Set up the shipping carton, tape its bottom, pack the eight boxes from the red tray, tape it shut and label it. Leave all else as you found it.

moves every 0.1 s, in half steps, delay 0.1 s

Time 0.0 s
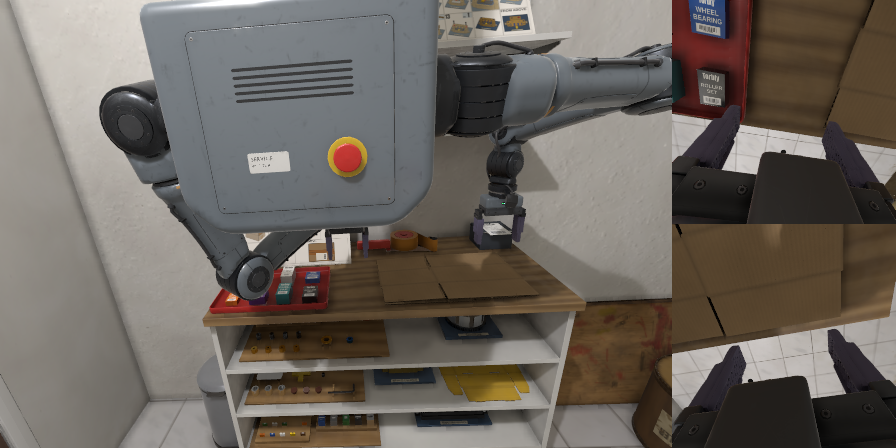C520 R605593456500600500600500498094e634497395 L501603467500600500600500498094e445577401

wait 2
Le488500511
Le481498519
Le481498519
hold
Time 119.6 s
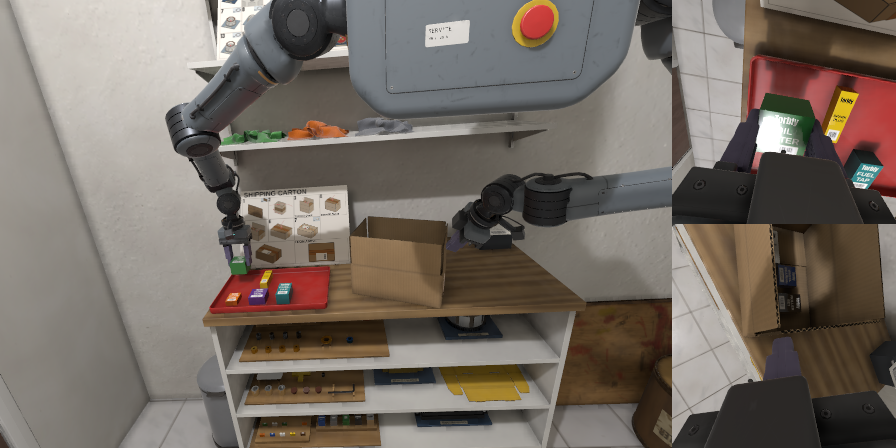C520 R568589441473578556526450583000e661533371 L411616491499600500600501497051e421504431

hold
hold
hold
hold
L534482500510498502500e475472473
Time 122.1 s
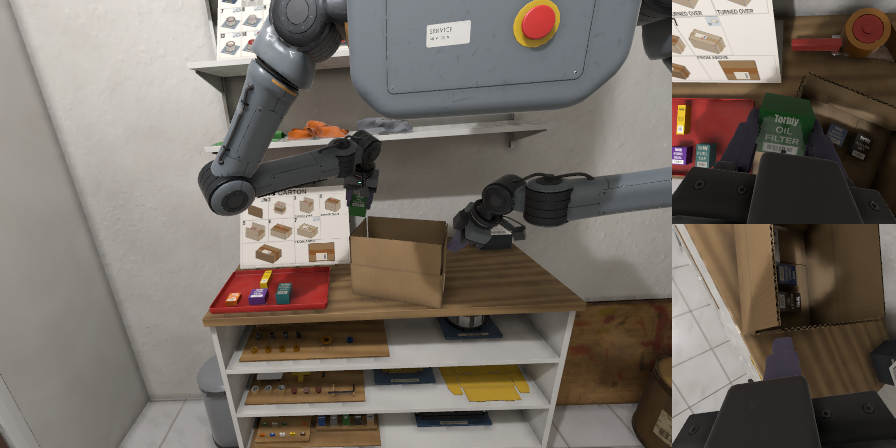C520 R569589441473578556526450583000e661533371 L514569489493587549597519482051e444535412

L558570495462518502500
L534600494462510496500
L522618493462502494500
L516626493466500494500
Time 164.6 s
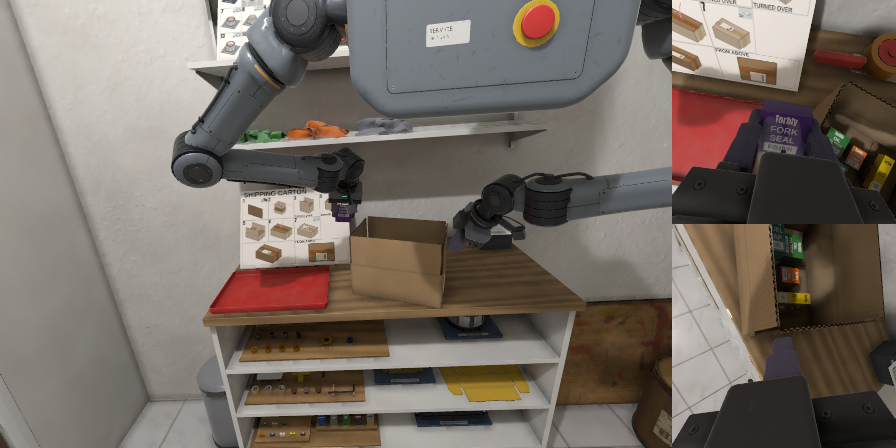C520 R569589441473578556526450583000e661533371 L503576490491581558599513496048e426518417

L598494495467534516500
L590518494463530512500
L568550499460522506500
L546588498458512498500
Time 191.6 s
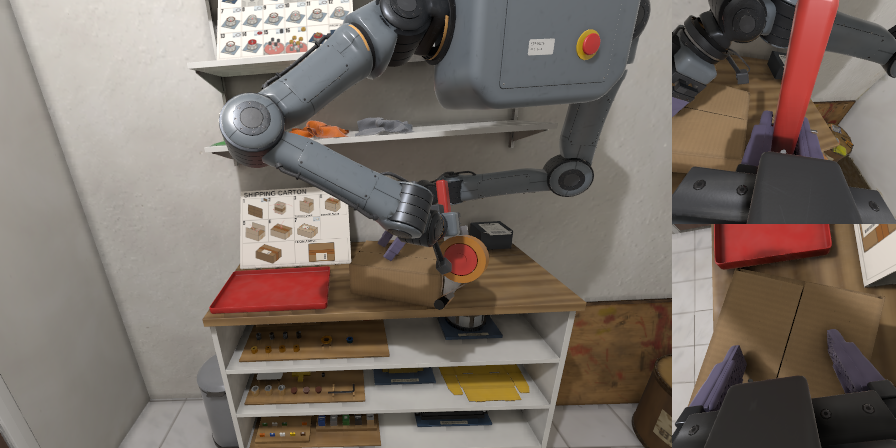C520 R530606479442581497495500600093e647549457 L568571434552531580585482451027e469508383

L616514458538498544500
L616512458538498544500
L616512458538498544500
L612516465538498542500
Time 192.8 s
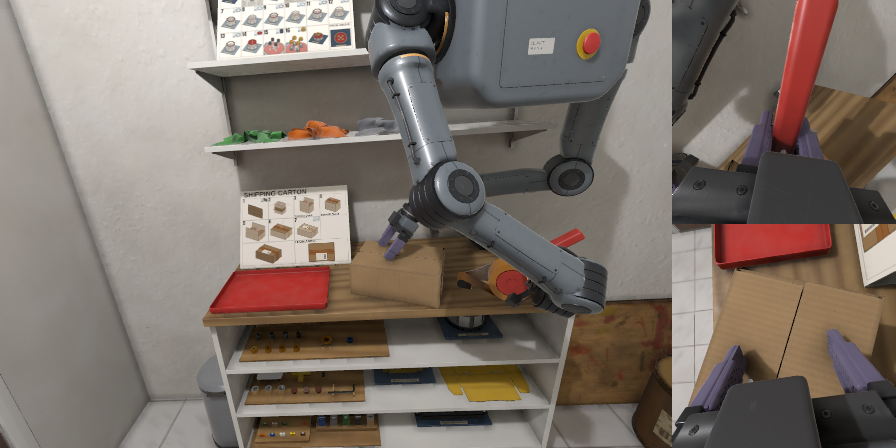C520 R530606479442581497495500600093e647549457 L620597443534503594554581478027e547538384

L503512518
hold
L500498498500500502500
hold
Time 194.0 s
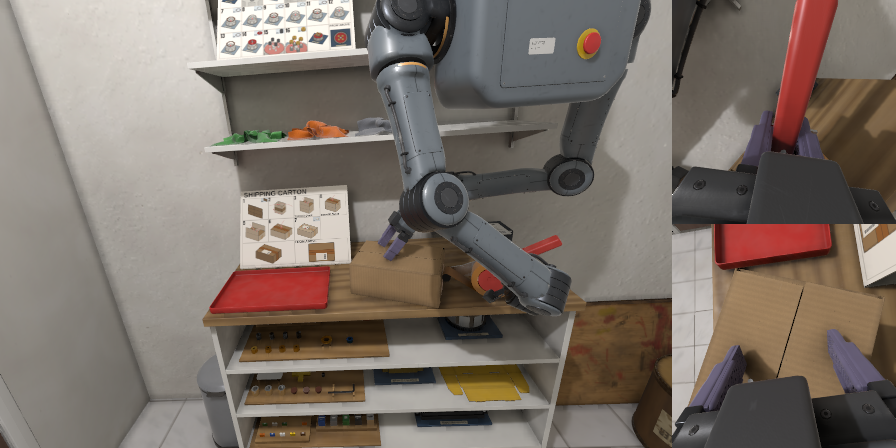C520 R529606479441581497495500600093e647549457 L616600450537502593551583478027e540541388

L506506500514498531500
L508484500511498527500
L504460500
L496440500498500494500
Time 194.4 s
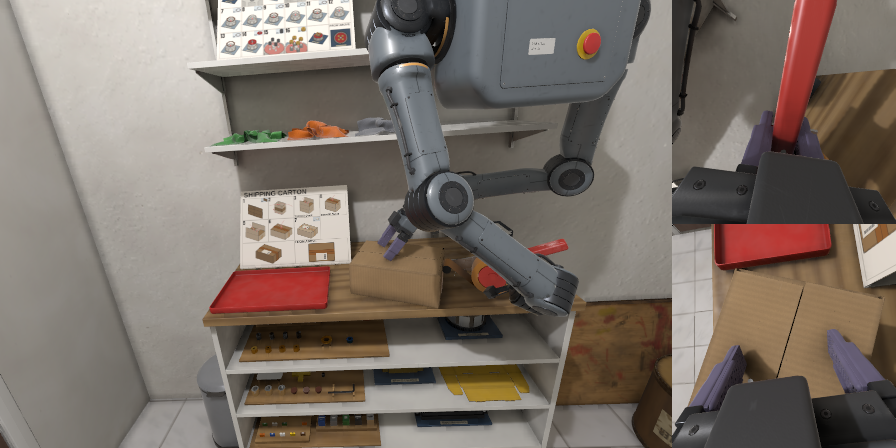C520 R529606479441581497495500600093e647549457 L618598450536501593539591484027e542541388

L486428505491500478500
L476426507489500471500
L469430512488500469500
L461442518490500468500
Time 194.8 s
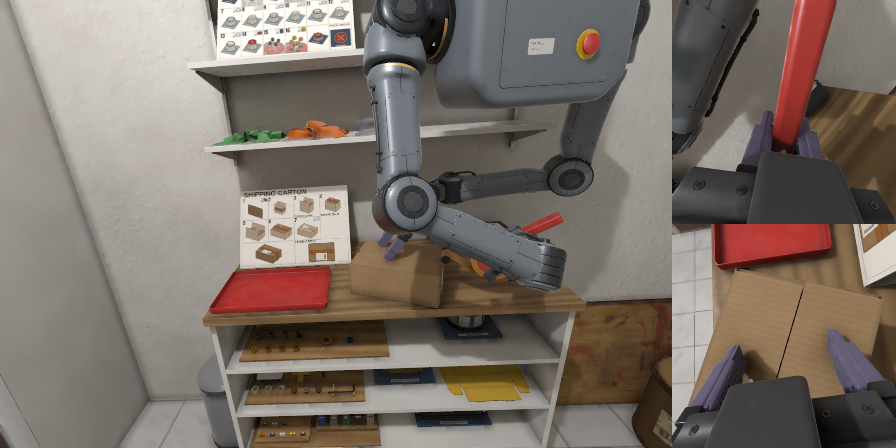C520 R529606479441581497495500600093e647549457 L614584451537503593554581477027e527541387

L455456520490500468500
L457472518491500472500
L459482516491500478500
L463490516495500486500
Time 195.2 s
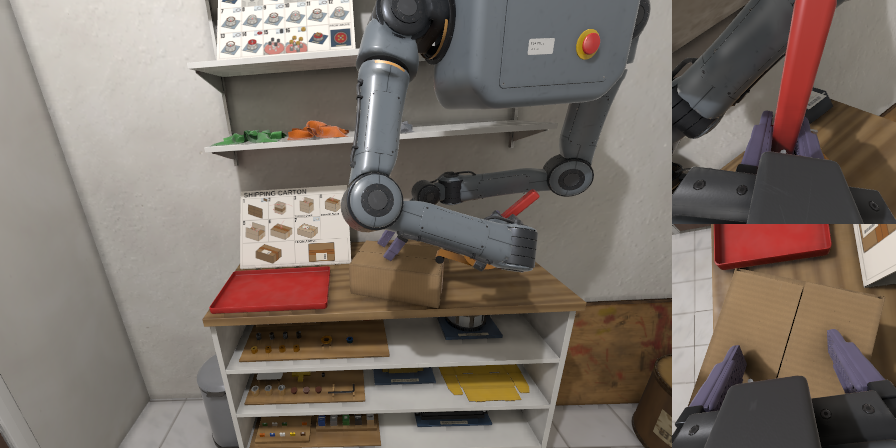C520 R529606479441581497495500600093e647549457 L604575455537502593570565470027e512539387

L467500514
L482502507
hold
L502500500
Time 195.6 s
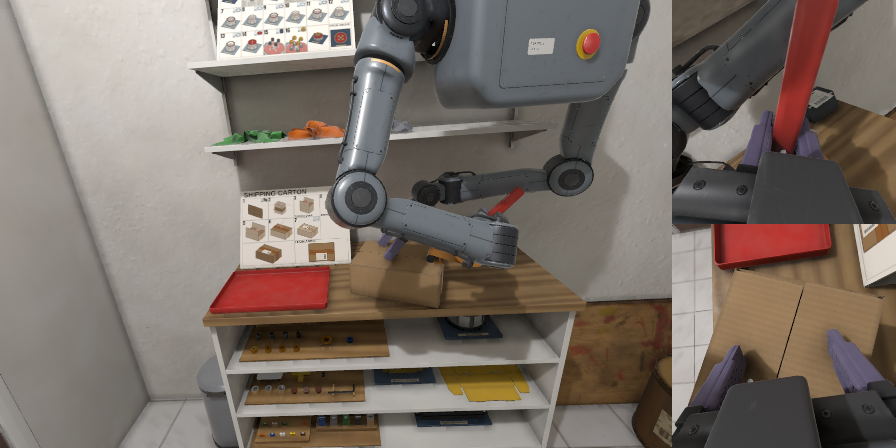C520 R529606479441581497495500600093e647549457 L598575458538502593572563469027e506538388

hold
R508512502 L498496500498498494500
R511488512500502502500 L480478507493500480500e474494505
R512466531500504506500 L461460516486500467500e446484507
R501466562501508516500 L445454525482500457500e434474505
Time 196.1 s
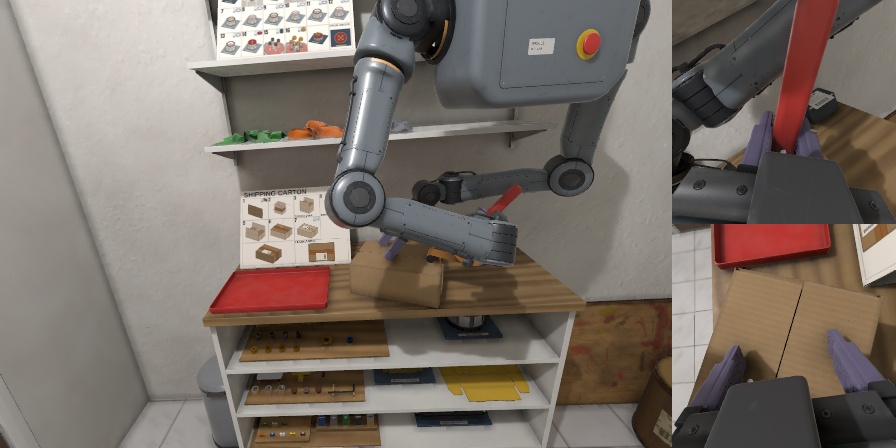C520 R531606480441581497496500600094e648549457 L596573458537502593575558469027e503537388

R494486586499510522500 L437456525482500453500
R495498598499510524500 L433464527482500451500
R493500598501510524500 L429470529480500451500
R496522576501508520500 L425480530480500451500
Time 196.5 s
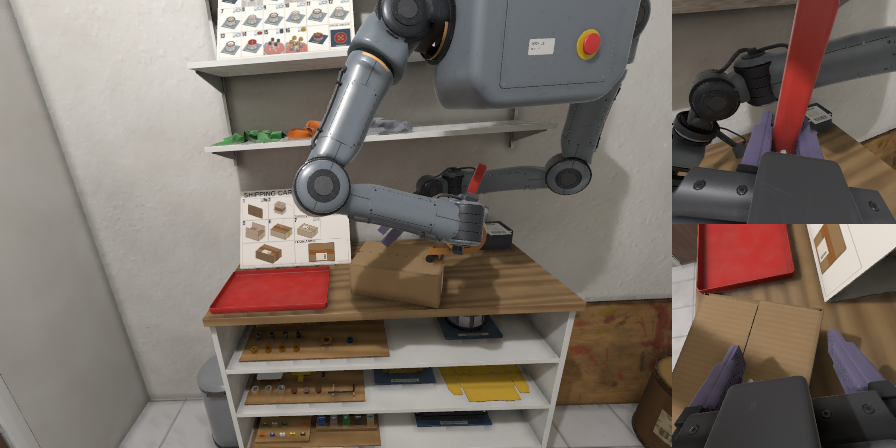C520 R530601497430571502502500600094e649549462 L583563464539503592589525462027e488530390

R498540552501506514500 L423488530480498449500
R501534524 L419500530480498449500
R500514506 L417510532477500447500
R504514498 L415524532477500447500
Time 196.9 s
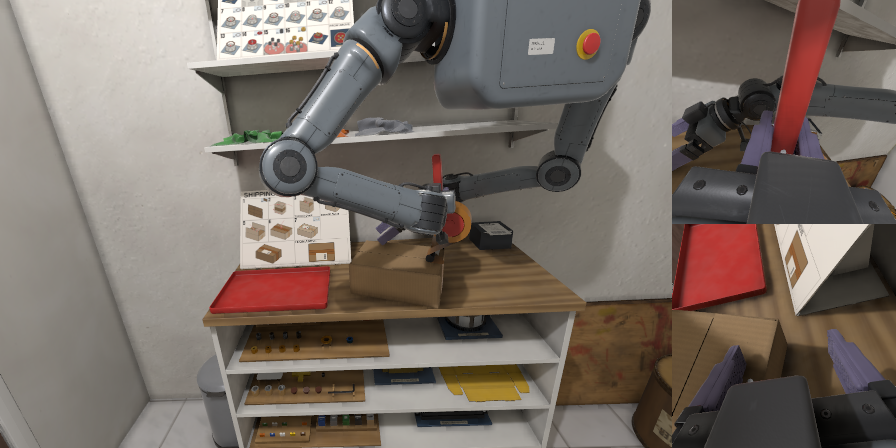C520 R529606510422563505507500600094e647548466 L567559471539502592591484461027e475521392

R506516496502500498500 L419534530480498449500
L421544528480498451500e473478519
R508518494 L425552528480500453500
L427558528480500455500
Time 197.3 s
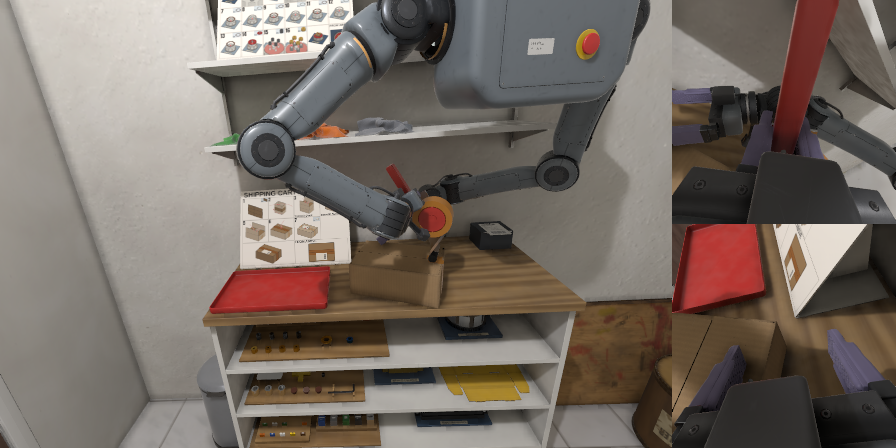C520 R529606510421562505507501600094e647548467 L549563479540501591574441468027e466513396

R508520494 L433560525482500459500
L441544521489498475500
L447526519496498494500
R506520496 L447514521498500502500
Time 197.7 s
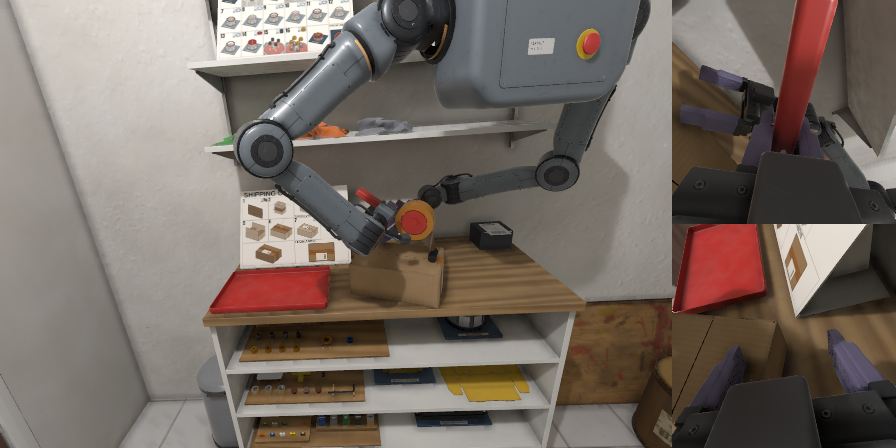C520 R529606510421561504507502600094e646548466 L534574485541500591549416478027e465513398

L441510523
L439508523502498506500
L439508523502498506500
L439508523502500506500
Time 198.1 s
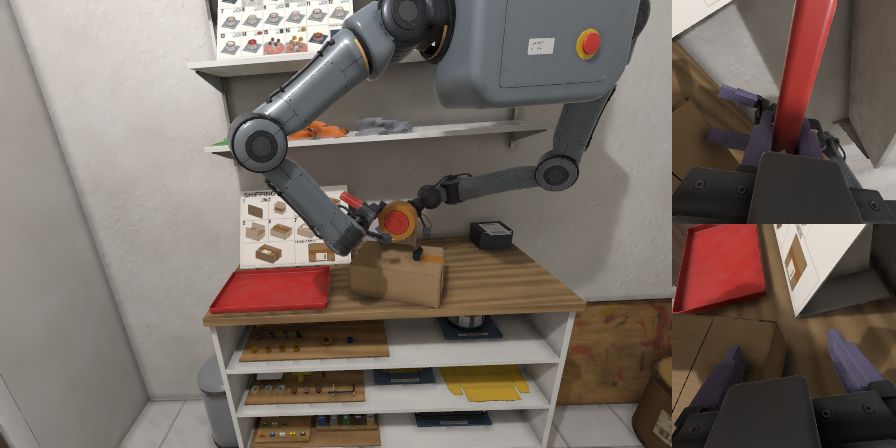C520 R529606510421561504507502600094e646548467 L522575490541501591546414480027e462510400

L437508525502500506500
L437508523502498506500
L439508523502498506500
L439508523502500506500
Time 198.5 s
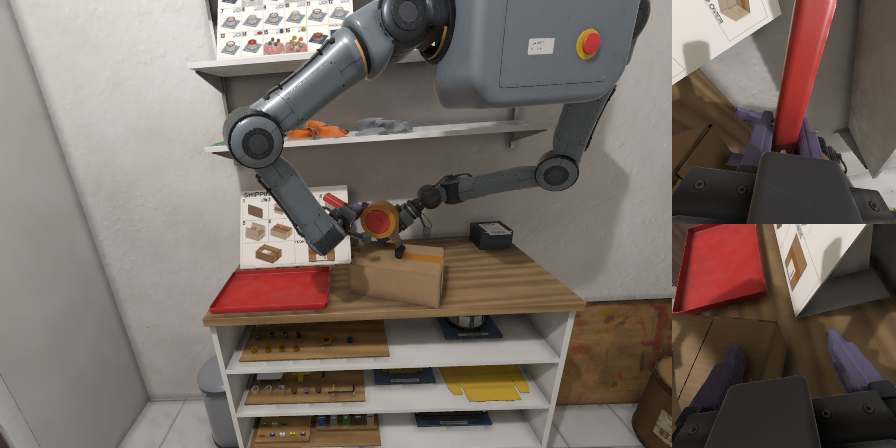C520 R529606510421561504507502600094e646548467 L509576495541500591544412481027e461508401

L439506525502500506500
L439506525
L439508523502498506500
L439508523500498506500
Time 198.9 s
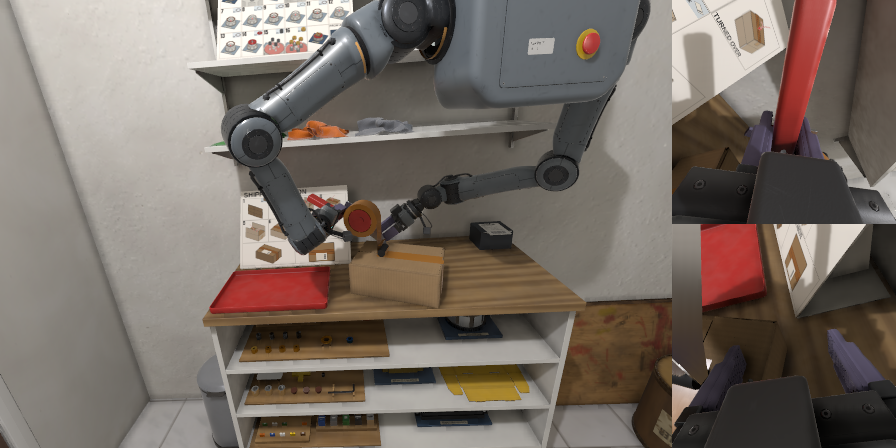C520 R529606510421561504507502600094e646548467 L496577501542500591542411481027e460507403

L439508523500500506500e497504518
L439508523502500504500e501510520
L445512521500498502500
L457518516498498496500
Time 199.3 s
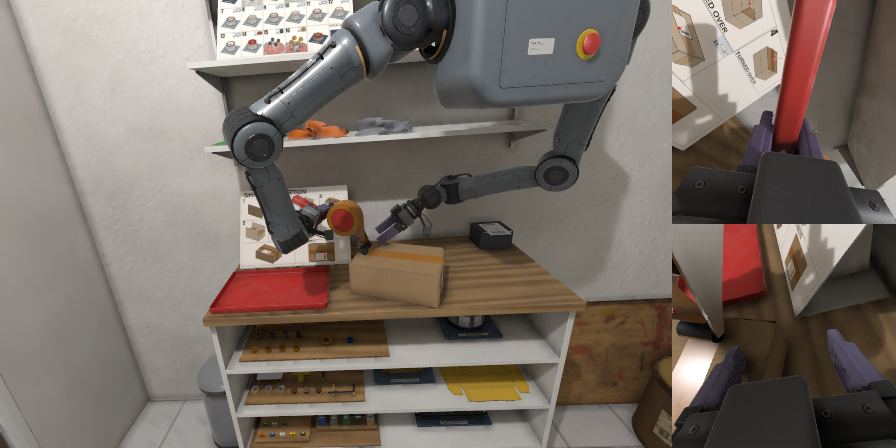C520 R529606510421561504507502600094e646548467 L481578507542501591540410482027e460509407

L465526514495498488500
L471530511495498486500
L475532511493500488500
L476536509494500490500
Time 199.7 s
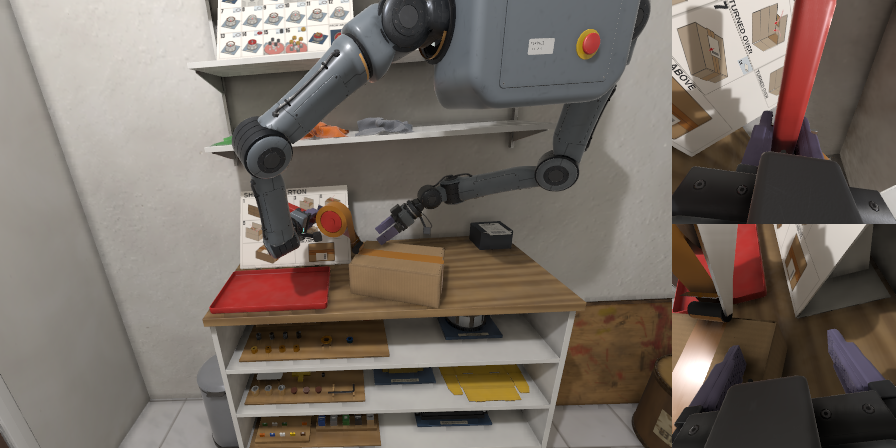C520 R529606510421561504507502600094e646548467 L474583510541500591530406486027e463515409

L482538507495500488500
L494538504495500486500
L502540500495498488500
L510538496
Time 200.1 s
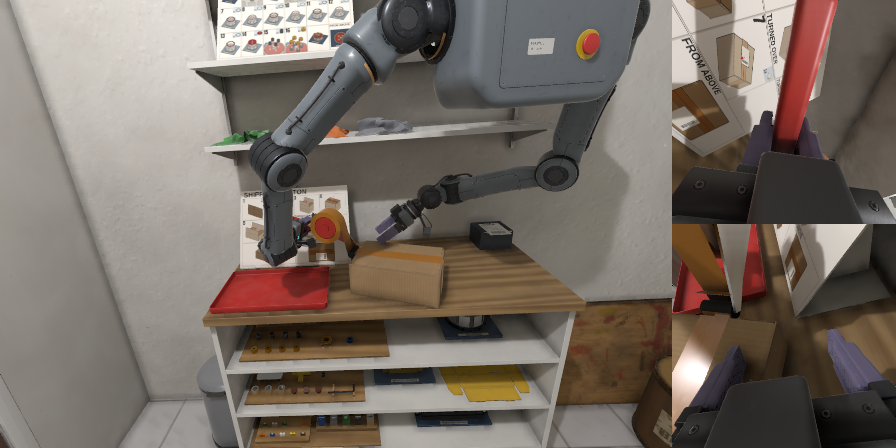C520 R529606510421561504507502600094e646548467 L470591512542500591523403490027e469523413

L516534495498500494500
L516534495
L518528495498502496500
L528490493505502514500
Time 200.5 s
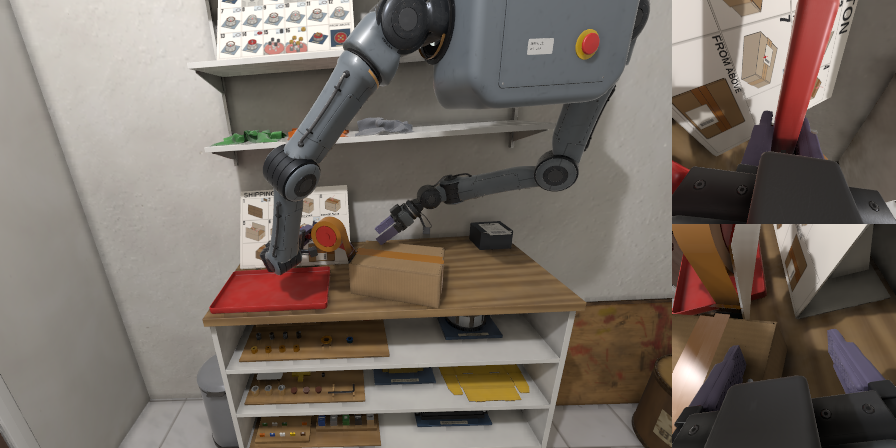C520 R528606510421561504507502600094e646548467 L470598511540500591522403490027e476529416

L539448486514502531500
L547432478516502539500
L553432475518504541500e439426477
L559436475518504541500
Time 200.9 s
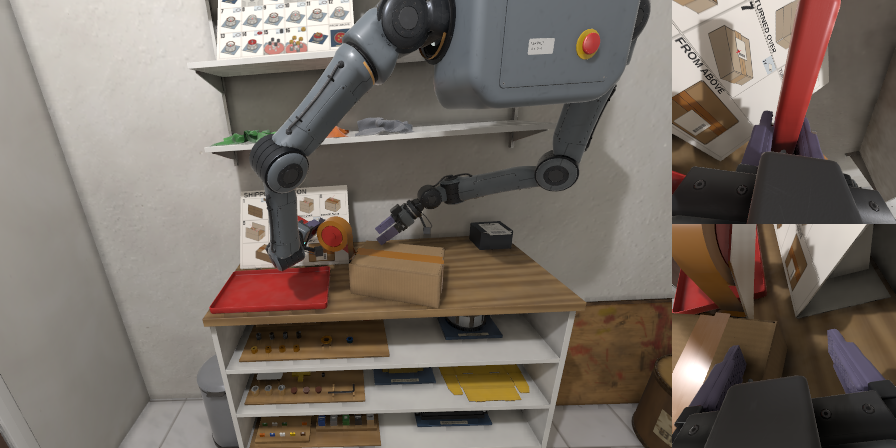C520 R529606510421561504507502600094e646548467 L476591509540501592545412482027e467520411

L563442475518502541500
L567452471518502543500
L559458473516502539500
L512476493507502512500
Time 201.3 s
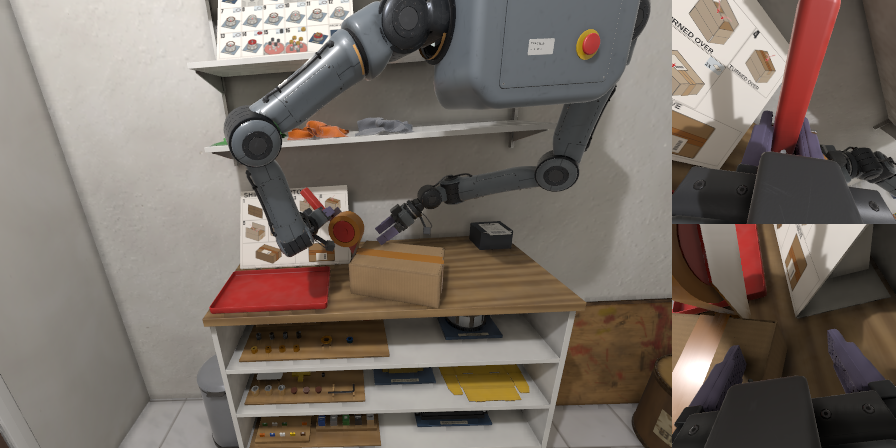C520 R529606510421561504507502600094e646548467 L489578504539502592573438470027e458507408

L461494516495504484500
L435502527493502476500
L437502527493500480500
L463502514493498488500
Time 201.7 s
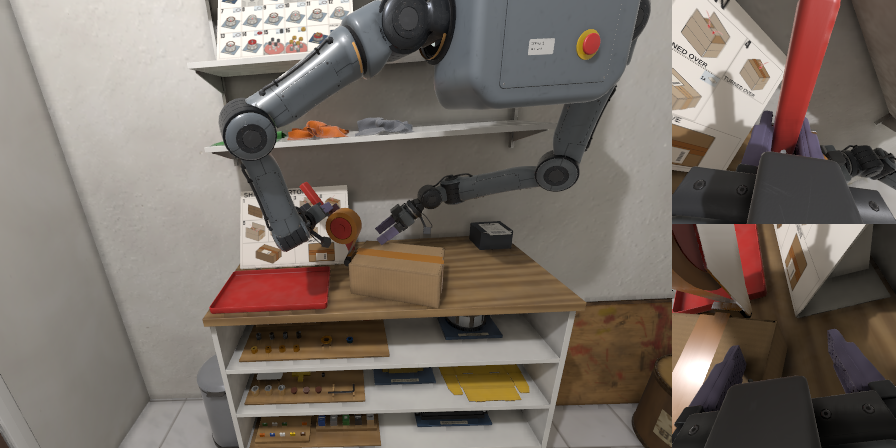C520 R529606510421561504507502600094e646548467 L484576506541501591572438469027e457505408

hold
hold
L502500500500500496500
L500500500
